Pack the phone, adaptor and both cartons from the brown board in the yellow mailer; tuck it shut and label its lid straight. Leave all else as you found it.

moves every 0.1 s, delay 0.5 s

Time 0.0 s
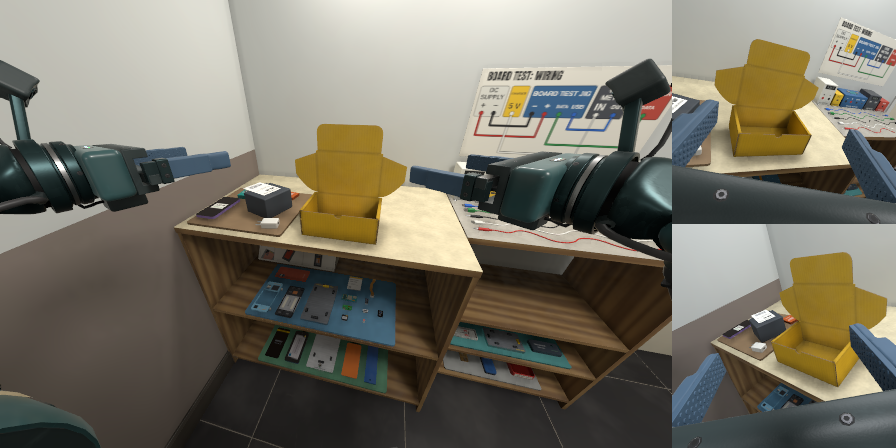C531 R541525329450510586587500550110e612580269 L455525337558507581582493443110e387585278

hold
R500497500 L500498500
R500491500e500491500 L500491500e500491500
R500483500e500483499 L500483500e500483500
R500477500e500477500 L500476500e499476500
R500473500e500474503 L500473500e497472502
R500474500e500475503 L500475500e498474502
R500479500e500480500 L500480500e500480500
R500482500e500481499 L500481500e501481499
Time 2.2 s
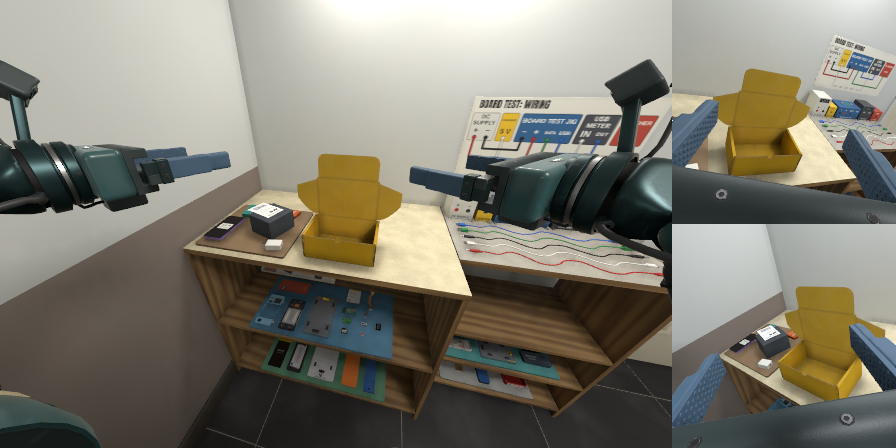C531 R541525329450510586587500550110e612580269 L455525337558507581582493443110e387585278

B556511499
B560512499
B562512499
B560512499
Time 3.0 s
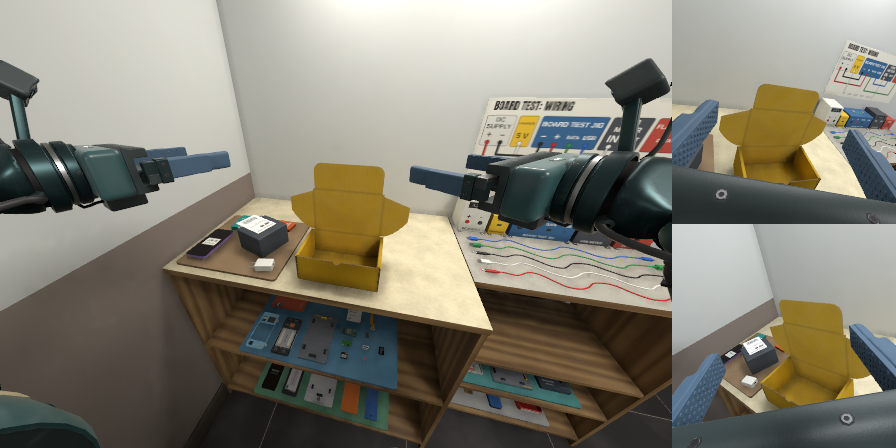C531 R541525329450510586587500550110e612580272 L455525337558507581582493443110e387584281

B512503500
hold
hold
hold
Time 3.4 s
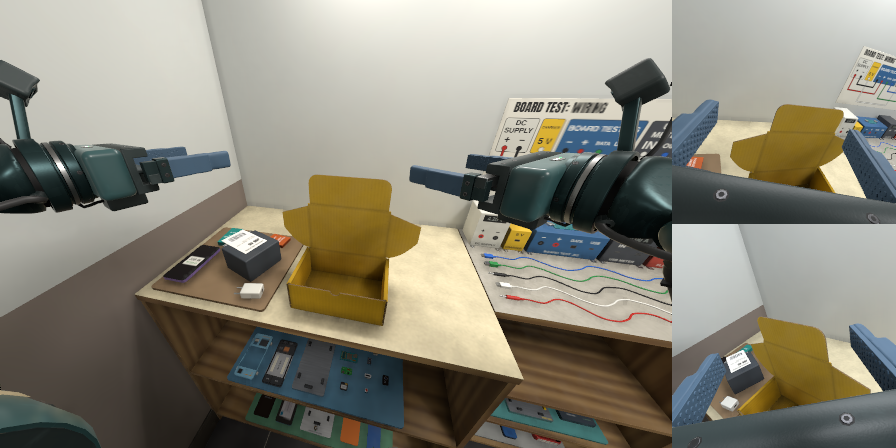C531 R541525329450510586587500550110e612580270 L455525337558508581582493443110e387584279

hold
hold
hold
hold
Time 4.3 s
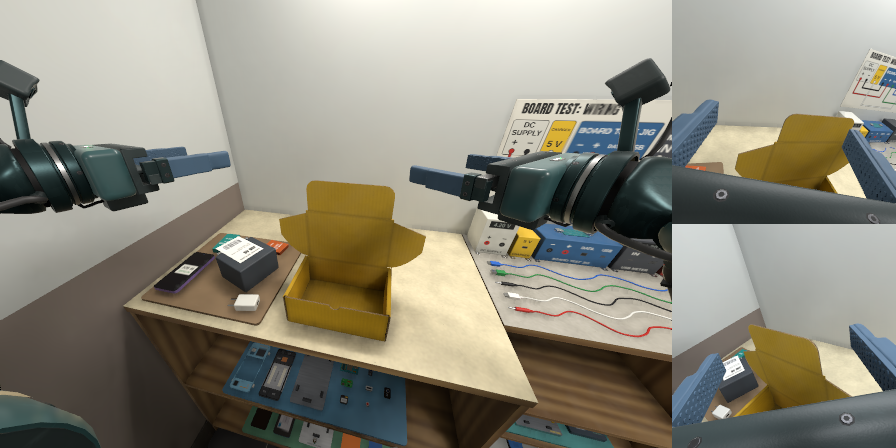C531 R541525329450510586587500550110e612580269 L455524337558507581582493443110e387584278

hold
R505510494496495495460 L486517509493498503487
R509520488492489489460 L471534518487496507500
R511524485491487487460 L465540521484495508500
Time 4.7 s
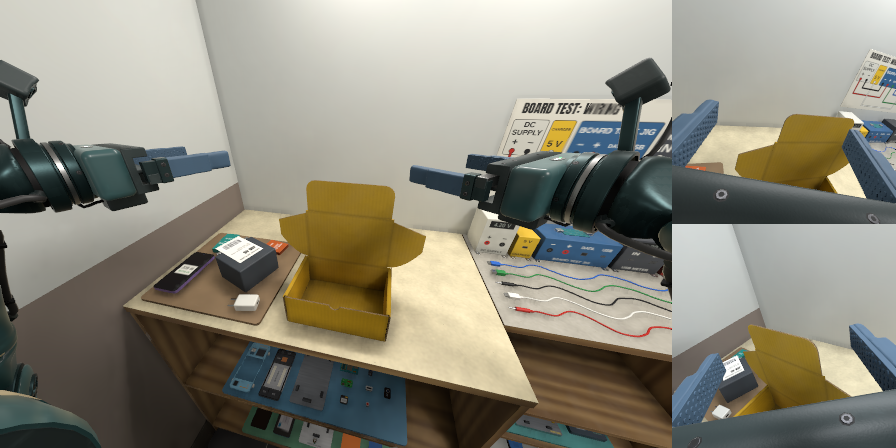C531 R541525329450510586587500550110e612580269 L455524337558507581582493443110e392588283

R512524484490487487460 L465540520484495508500
R512524484490487487460 L465540520484494508500
R512524484490487487460 L465539520484494508500
R512525484490487486467 L464539520484494508500
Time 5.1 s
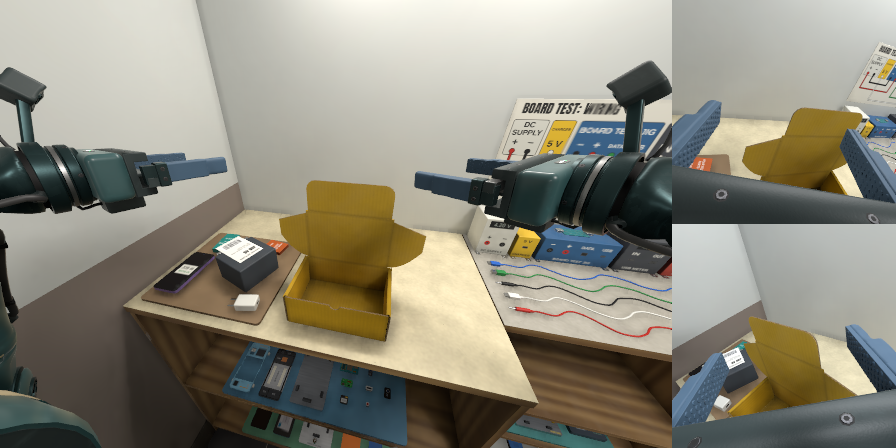C531 R543529327445519581583497556095e616578265 L449531341555518582584492446097e391589280

R513524485490487486500 L464539520484495509500
R513523484491487487500 L464539519484495509500
R514524484491488487500 L465539519485494508500
R514524484490488486500 L465539518485494508500
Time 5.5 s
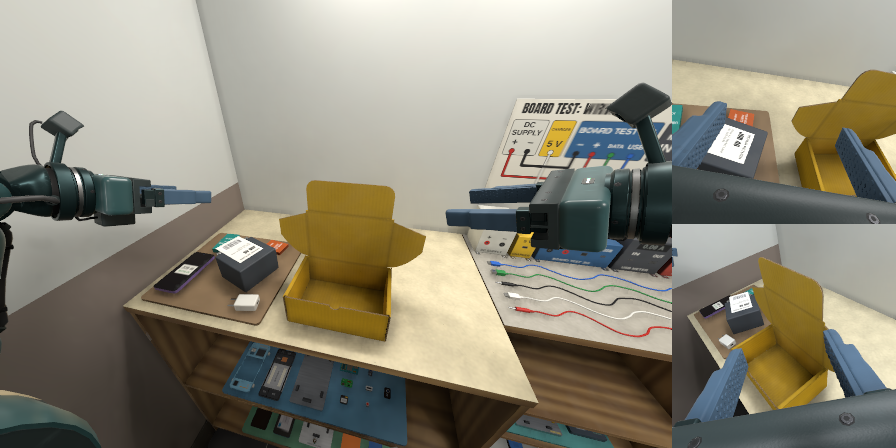C531 R548540320437541566569491572059e622575257 L434548350545543578588490454097e388589274

R514523484490487486500 L464538519484494508500e492482504
R515523484490487487500 L464538519484495508500
R515523484490488487500 L465537518485495508500
R515523483490488487500e504489498 L465537517485494509500
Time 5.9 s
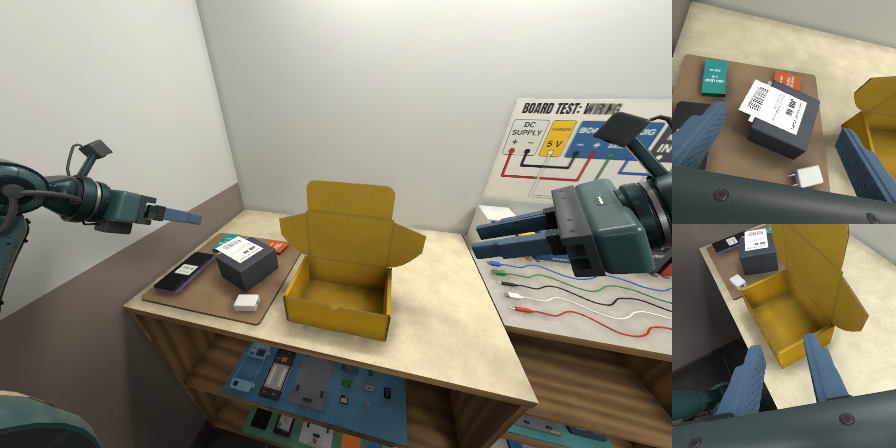C531 R554550313436561547553490584035e625572254 L419565358533565569593492463097e384584272

R514521485491488487500e508484494 L466534516486494508500
R510513491494492492500e505487497 L478521510491496505500
hold
hold
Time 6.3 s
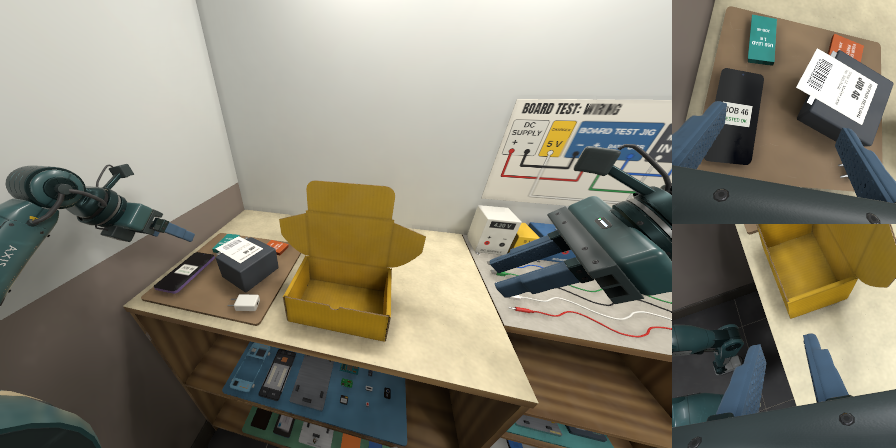C531 R560560306443579525534495594035e626570253 L404582366519582553596496472097e381576274

R500499499
hold
hold
hold
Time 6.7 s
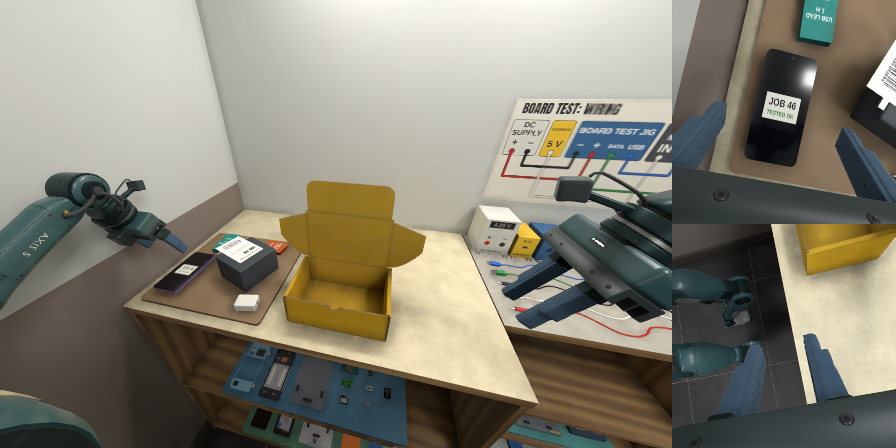C531 R564566302451587511523500597035e628565252 L394592370510590542597500477097e381571279

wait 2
L501516505
L503531509500501500500
R499501500 L503538510
L503535509
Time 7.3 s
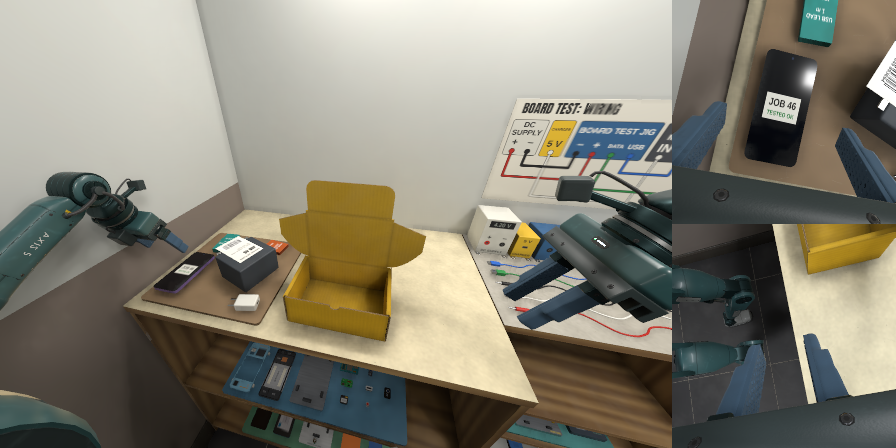C531 R564565302451586511523500597035e628565252 L394591371510590542597500477097e381571279

L502532507e509516503
L502529506
L501523504
L500517501
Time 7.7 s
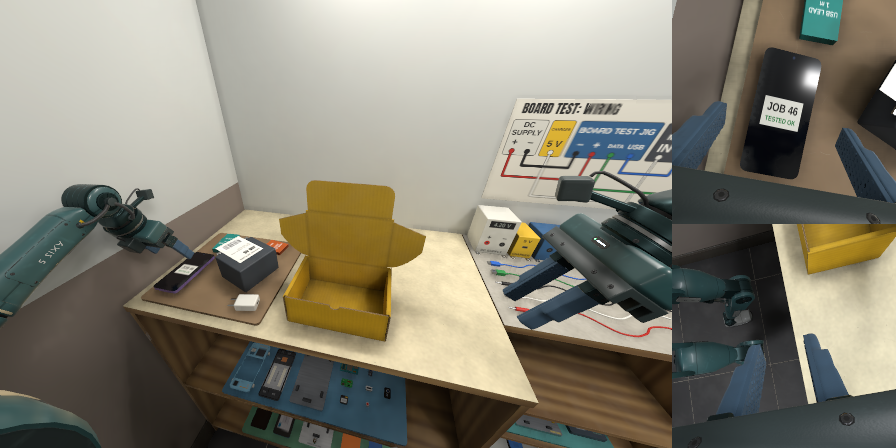C531 R564566302451586511523500597035e629566252 L395602373510590542597500476097e383575279

L500510500
hold
L500500500
L500499500500500500460
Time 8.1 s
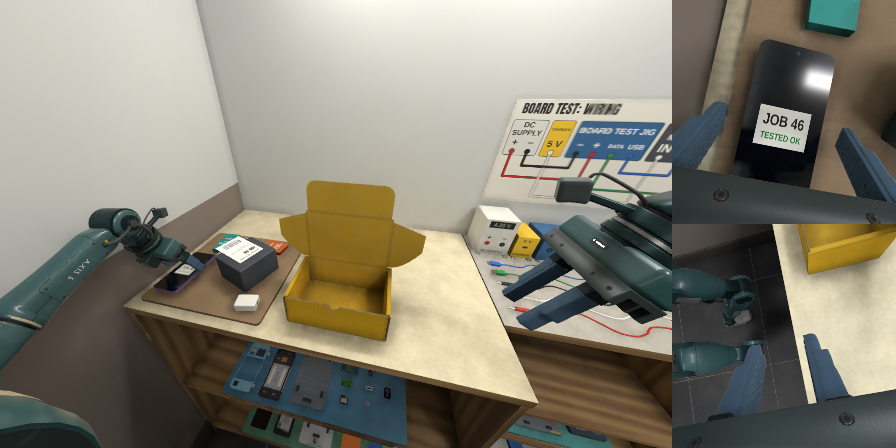C531 R564566302451586511523500597035e628566252 L396614376510590542597500476097e386581280

L500499500500500500460
L500500500500500500460
L500500500500500500460
L500500500500500500460
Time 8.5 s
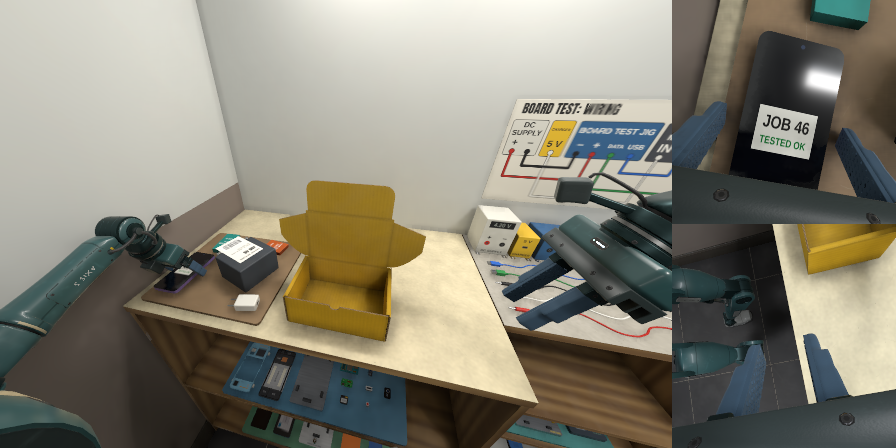C531 R564566302451586511523500597035e628566252 L396617376510590542597500476097e386582279

L500500500500500500490
L500500500500500500490
L500500500500500500490
hold
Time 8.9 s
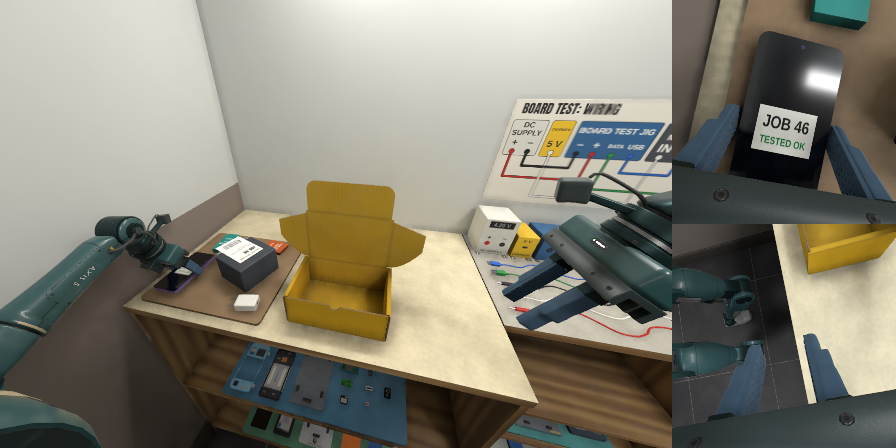C531 R564566302451586511523500597035e628566252 L396617376510590542597500476073e386582279

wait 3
L500485500
L501469500
L503456499
L507455497500502500500
L518463494500509500500
L532476491500517500500e502498506
L544488489500523500500
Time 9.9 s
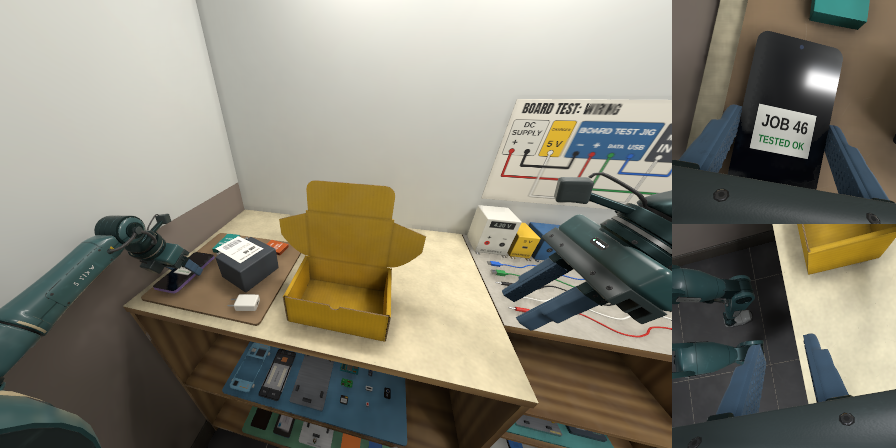C531 R564566302451587511523500597035e629566251 L396613376510590542597500476072e385579280

L550495487500526499500
L553500485500527499500
L554500484500527500500
L554500484500527500500e513510512
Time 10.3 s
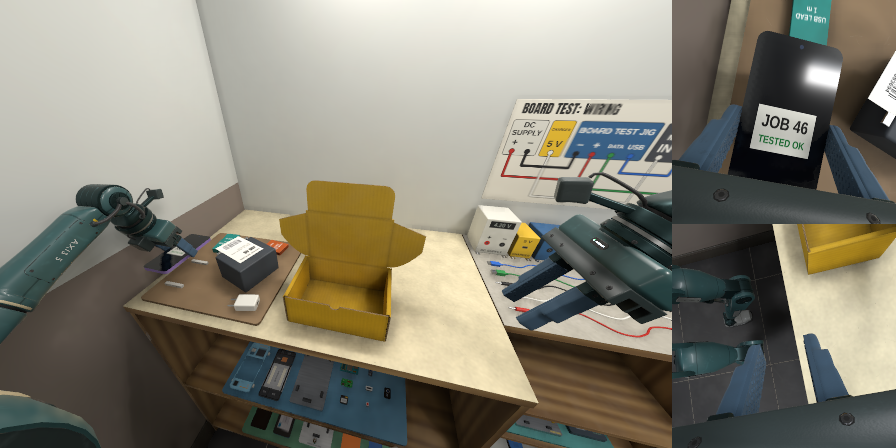C531 R564566302451587511523500597035e629566252 L402596374514590541595500468072e385575283

L554500483500527500500e516511514
L554500483500527499500
L553500483500527499500
L553500483500527500500
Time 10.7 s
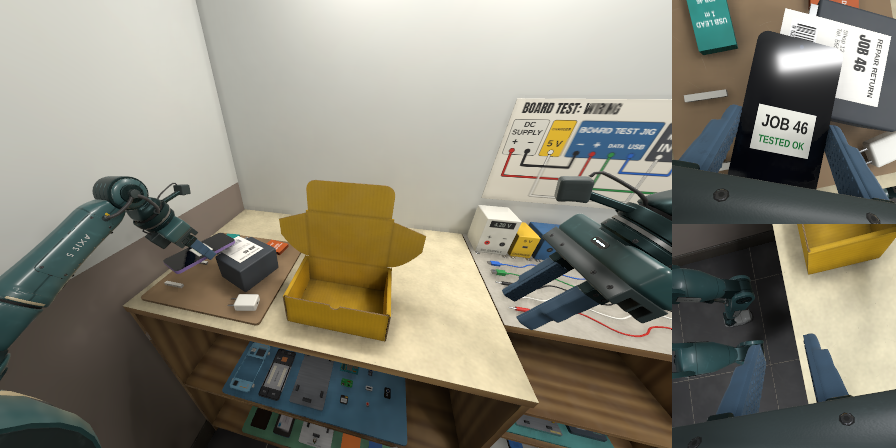C531 R564566302451587511523500597035e628566252 L423594368528590533576500435072e387577286

L553500484500526500500e520500521
L553499484500526500500e521497522
L552499485500527499500e521493523
L552500486500527499500e526494524
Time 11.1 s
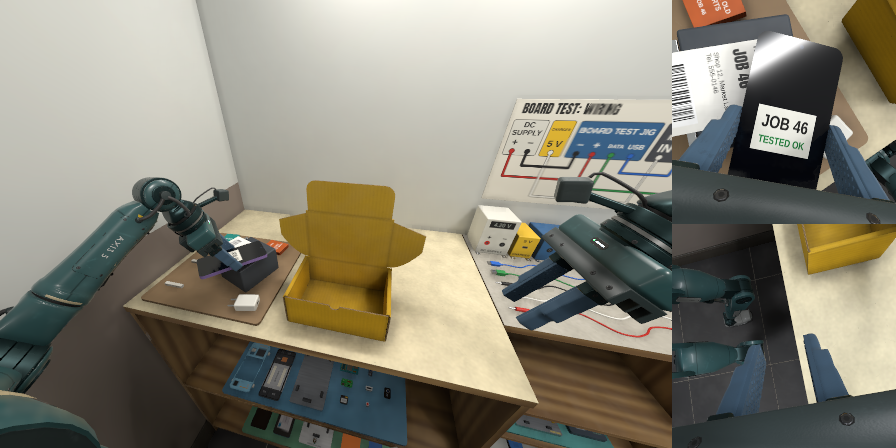C531 R564566302451587511523500597035e629566252 L446595360539590519544500410072e395581292

L552500487500524500500e529492525
L553500490500515500500e530494522
L553500494
L553500497
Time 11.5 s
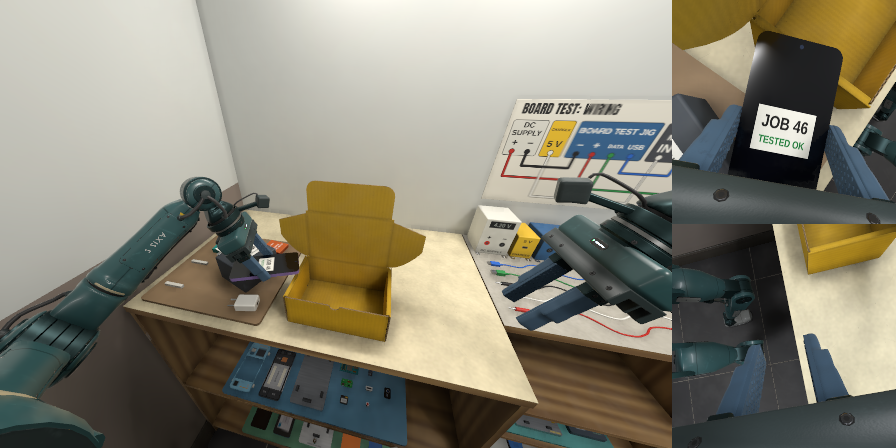C531 R564566302451587511523500597035e629566252 L469595353543590503505501400072e404580302

L550500500
L532500501
hold
L500499500
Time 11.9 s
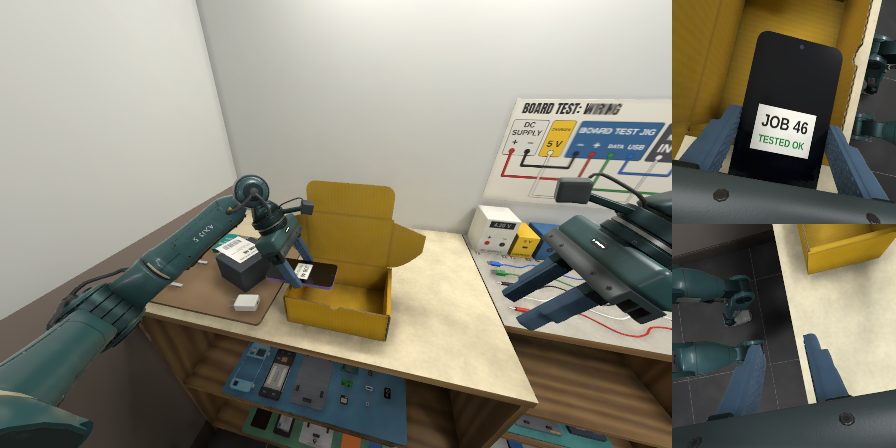C531 R564566302451587511523500597035e628566252 L491595348542590490477500403072e417578312

hold
hold
hold
L499516500
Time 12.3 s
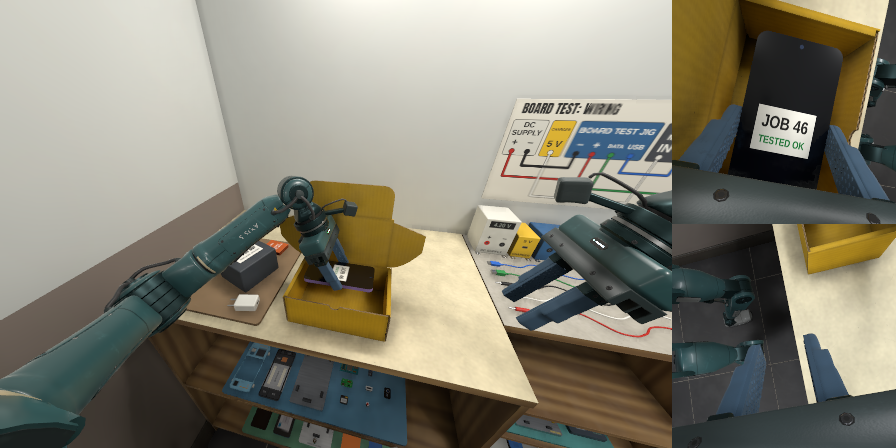C531 R563566302451586511523500597035e628566252 L508595347542590490477500403072e428578316

L499533500
L499541500
L499539500500501500500
L499533499
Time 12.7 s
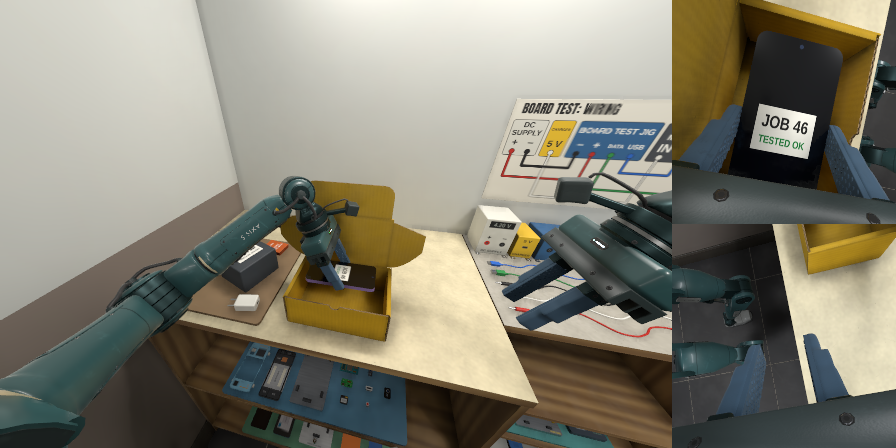C531 R564566302451586511523500597035e628566252 L508595347542590491477500403072e428578315

L499526500
L500518500
L500512500
L500505500
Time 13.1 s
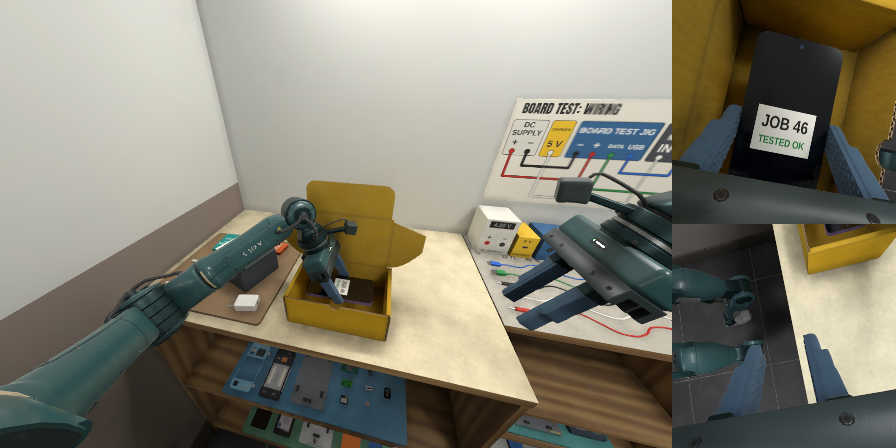C531 R564566302451586511523500597035e629566252 L508611347542590490476500403072e426584312

L500505500500500500511
hold
hold
hold
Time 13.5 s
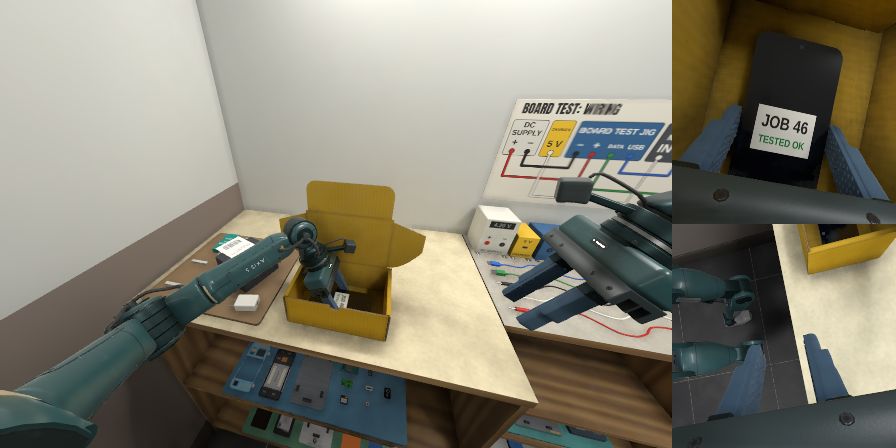C531 R564566302451586511523500597035e629566252 L508619347542590490476500403072e425587310

L499505497500500501500
hold
hold
hold
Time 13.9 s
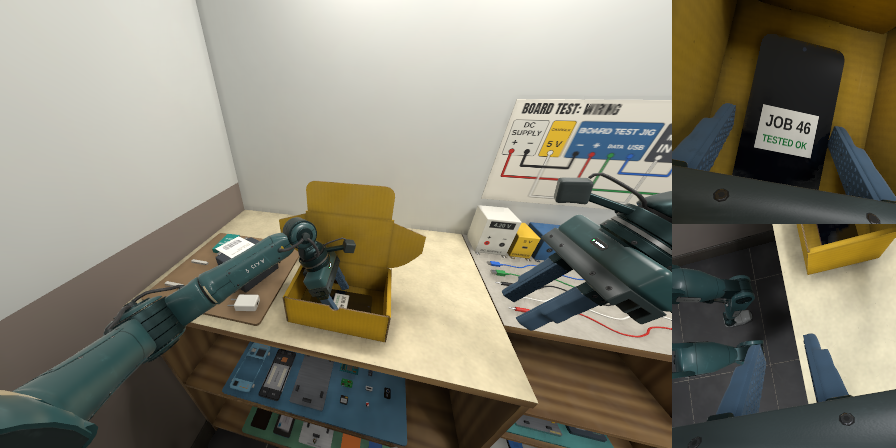C531 R564566302451586511523500597035e628566252 L508619348543590490477500403083e425587310

L500483498e503497503
L500461498
L500447500
L498451499500499500512
L491461499500494500500
L483473499499487500500
L474485499499478501500
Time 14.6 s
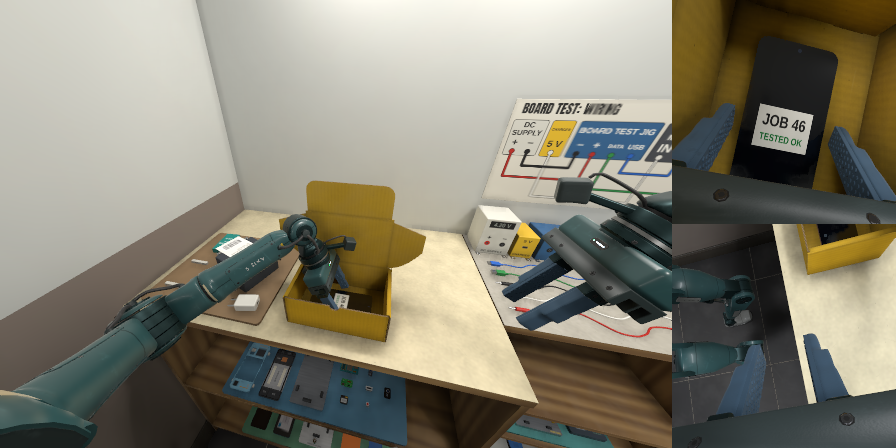C531 R564566302451586511523500597035e629566252 L508611347542590490477500403083e426585311

L468494500499472501500
L464500500499470501500
L463502499499470500500e469504480
L462502499500469500500e470503479
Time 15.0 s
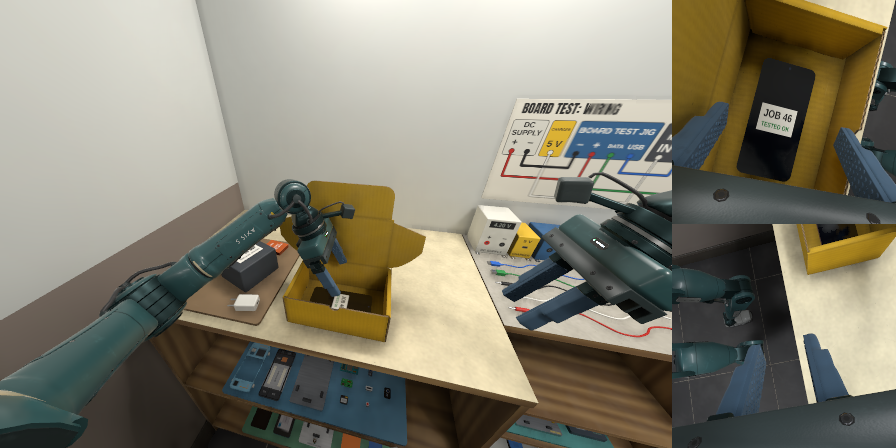C531 R564566302451586511523500597035e628566252 L504594347543590494486500401095e424579314

L462502499500469501500
L461502499499470501500
L461502498499470501500
L461502498499469501500
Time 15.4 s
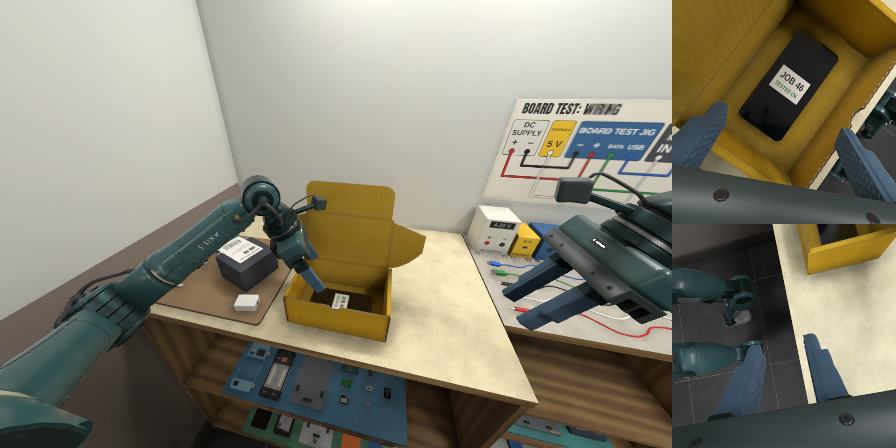C531 R564566302451586511523500597035e629566252 L489593347541591512529499404095e410579307

L461502498499469501500
L460502497499470501500
L460502497499470501500
L460502497499469501500
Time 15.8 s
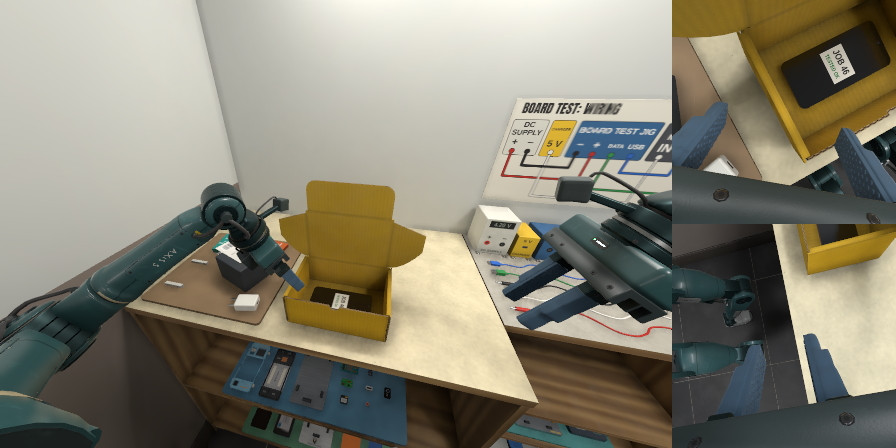C531 R564566302451586511523500597035e628566252 L473594346531591528568499427095e398578298

L463502496500471501500
L477501497500482501500
L492500499
hold
